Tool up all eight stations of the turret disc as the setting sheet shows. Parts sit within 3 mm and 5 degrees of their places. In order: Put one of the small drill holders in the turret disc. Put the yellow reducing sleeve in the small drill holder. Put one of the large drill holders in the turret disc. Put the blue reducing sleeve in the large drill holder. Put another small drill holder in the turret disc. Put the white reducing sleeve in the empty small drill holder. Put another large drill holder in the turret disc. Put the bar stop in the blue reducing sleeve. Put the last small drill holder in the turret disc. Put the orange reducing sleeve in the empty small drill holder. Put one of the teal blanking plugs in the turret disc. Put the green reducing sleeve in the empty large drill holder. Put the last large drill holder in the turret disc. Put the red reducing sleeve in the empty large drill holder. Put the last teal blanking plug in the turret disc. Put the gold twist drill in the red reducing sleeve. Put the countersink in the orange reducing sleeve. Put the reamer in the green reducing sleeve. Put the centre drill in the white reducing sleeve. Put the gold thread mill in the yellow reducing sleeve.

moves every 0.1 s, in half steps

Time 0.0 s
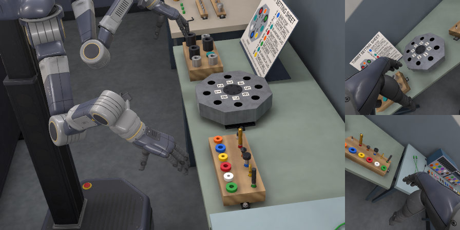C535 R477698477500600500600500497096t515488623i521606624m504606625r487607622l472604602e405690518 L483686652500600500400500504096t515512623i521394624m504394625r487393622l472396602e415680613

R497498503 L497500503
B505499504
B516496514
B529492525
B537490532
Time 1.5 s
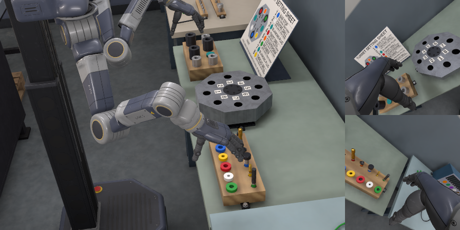C535 R514698486499600500600501509096t515488623i521606624m504606625r487607622l472604602e437690517 L499686660499600500400499491096t515512623i521394624m504394625r487393622l472396602e434680613

R493494502
hold
hold
hold
Li501500500r500507501l500501500
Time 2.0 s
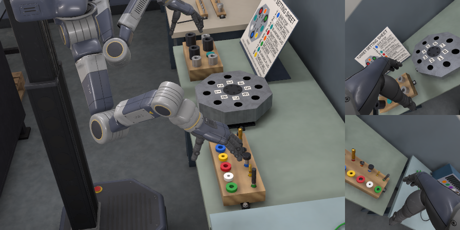C535 R513697486500600500600500509096t515488623i521606624m504606625r487607622l472604602e437690517 L498686660500600500400500491096t515512623i521394624m504394625r487393622l472396602e434680613

Li502500500m501500500r500533498l502518507
Lm502500500r502561474l505549500
Li502500500r502553453l507561474
Lr504527453l505541452
Ll503514463
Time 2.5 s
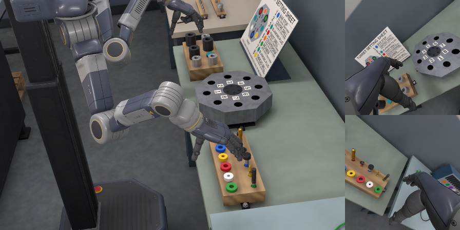C535 R513697486500600500600500509096t515488623i521606624m504606625r487607622l472604602e437690517 L498686660500600500400500491096t515512623i524395624m506394625r490460573l479463569e434680613

Lr500501492l500500483
Lr500500498
Lr500500498l500499497
Ri501500500r500494501l500499500 Lr500500498
Ri502500500m501500500r500467498l502482507 Lr500500498
Rm502500500r502439474l505451500
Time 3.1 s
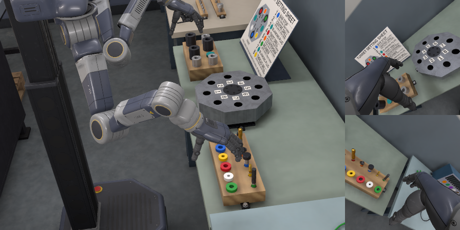C535 R513697486500600500600500509096t515488623i522605624m504606625r487594623l472599605e437690517 L498686660500600500400500491096t515512623i524395624m506394625r490460567l478461560e434680613

Ri502500500m502500500r502447453l507439474 Lr500499499
Rr504473453l505459452
Rr502494475l503487463
Rr500499492l500500483
Rr500500495l500501494
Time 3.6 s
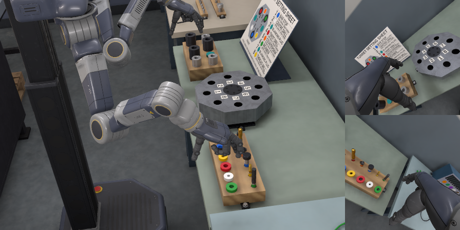C535 R513697486500600500600500509096t515488623i524605624m506606625r490540570l479538563e437690517 L498686660500600500400500491096t515512623i524395624m506394625r490460566l478461560e434680613

hold
Rr500500498 L502496504500500497500
Rr500500499 L509490505501500496500
L517484507501500493500e516504512
L523478510501502490500e521508519
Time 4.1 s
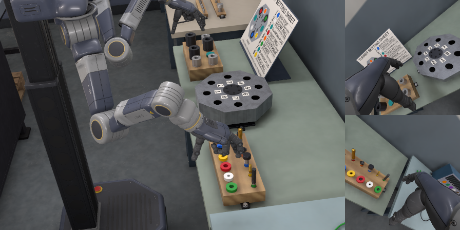C535 R513698486500600500600500509096t515488623i524605624m506606625r490540566l478539559e437690517 L500684660503600501400503492096t515512623i524395624m506394625r490460566l478461560e436680614

L529472512502502486500e524506524
L536464513503502484500e527508527
L541458517505504483500e535508533
L541456520504504480500e537510540
L542454521506506481500e535512545
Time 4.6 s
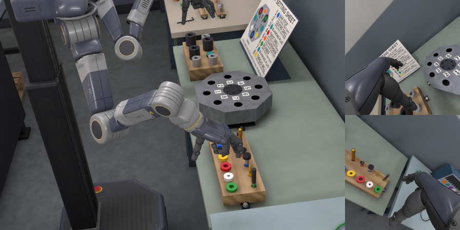C535 R513698486500600500600500509096t515488623i524605624m506606625r490540566l478539559e437690517 L512674664518598504402518495096t515512623i524395624m506394625r490460566l478461560e445682622

L542452521509506481500e537512552
L542452521509508481500e535514557
L541454520510508482500e532514563
L538460520512510484500e527514569
L534468519511512488500e523514574
